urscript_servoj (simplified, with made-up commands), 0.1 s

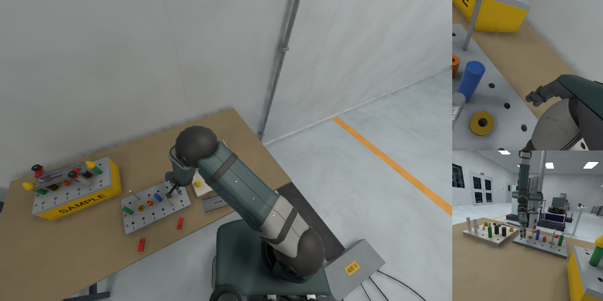R joints -52 57 106 -20 10, 387 457 62, -7 8 -99, 71 70 0, 96, tips 15 -12 123, 24 103 125, 7 106 125. Torso joints 776. Base. Head 0 54. Camera 13 173 898, 59 0 -81, 0 -100 0
servoj([-0.9128, 0.9862, 1.8571, -0.3559, 0.1723])
rq_move(0)
set_thumb([0.015, -0.012, 0.123])
set_index([0.024, 0.103, 0.125])
set_middle([0.007, 0.106, 0.125])
set_torso([0.776])
set_base([0.000, 0.000, 0.0000])
set_head([0.0001, 0.9405])

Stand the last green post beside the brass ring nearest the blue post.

servoj([-0.8739, 0.9587, 1.8638, -0.3338, 0.1548])
rq_move(63)
set_thumb([0.015, 0.006, 0.125])
set_index([0.024, 0.092, 0.125])
set_middle([0.007, 0.093, 0.125])
set_base([0.000, 0.000, 0.0004])
